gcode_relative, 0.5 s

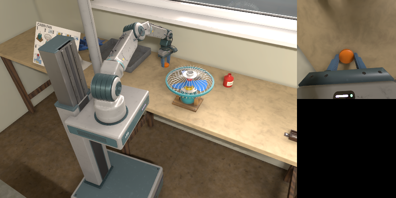R 97 683 785, 0 -1 -100, -36 -93 1, 47. Base. Camera 583 -695 1753, -31 68 -66, 92 38 -5

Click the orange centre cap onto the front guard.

G91 G1 X23.7 Y-30.0 Z86.6 A0.2 B0.0 C0.0 S36.8
